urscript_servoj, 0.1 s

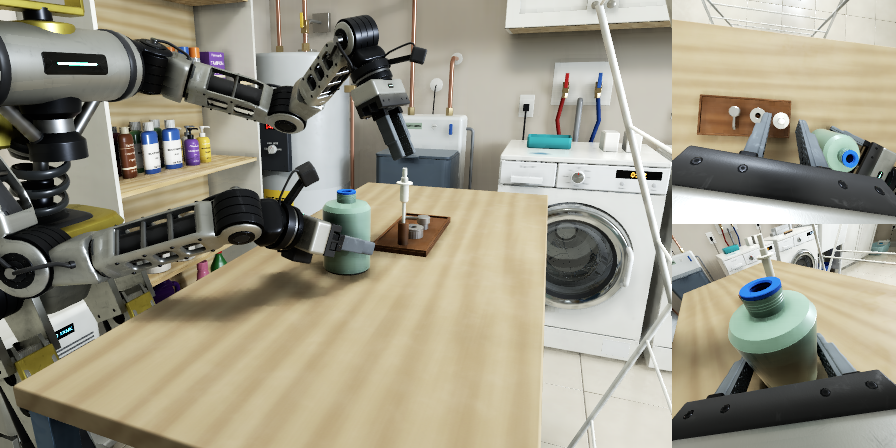R joints 24 -7 -21 81 -130 55 -50, 536 98 44, 42 83 -37, 89 -45 0, 76. L joints 66 34 -43 87 -127 96 26, 589 220 176, 43 -6 -90, -15 -99 0, 34. Torso joints 429. Camera 812 -598 293, -38 88 -28, 92 39 -1
servoj([0.4205, -0.1197, -0.3581, 1.4177, -2.2636, 0.9654, -0.8757]) # right
rq_move(80) # right
servoj([1.1457, 0.5947, -0.7577, 1.5241, -2.2209, 1.6792, 0.4525]) # left
rq_move(177) # left
set_torso([0.429])

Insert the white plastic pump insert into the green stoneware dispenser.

servoj([0.4177, -0.1185, -0.3584, 1.4174, -2.2623, 0.9643, -0.8805]) # right
rq_move(103) # right
servoj([1.1431, 0.5961, -0.7600, 1.5328, -2.2269, 1.6779, 0.4594]) # left
